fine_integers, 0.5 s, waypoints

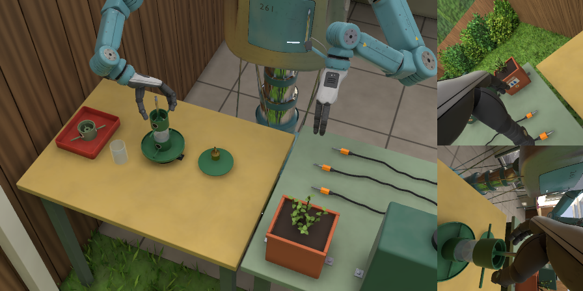R 439 -303 955, 41 39 -82, -65 76 3, 68, tips 14 4 124, 21 88 126, 4 87 125. L 438 181 1063, 0 0 -100, -100 0 0, 96, tips 15 12 123, 21 -106 124, 4 -106 125. Base. Camera 1487 202 2137, -62 -19 -76, -27 96 -2
43941,-30339,95470,-8862,24119,3146,6820,1406,431,12420,2083,8754,12555,405,8747,12525,43843,18145,106276,22218,-22203,-13,9600,1523,1199,12310,2116,-10566,12424,410,-10620,12530,0,0,0

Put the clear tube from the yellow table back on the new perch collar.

46548,-30728,101460,-5433,25952,2812,6827,1472,443,12421,2081,8839,12549,410,8852,12523,43829,18157,106256,22218,-22203,-12,9600,1523,1199,12310,2116,-10566,12424,410,-10620,12530,3,9,2
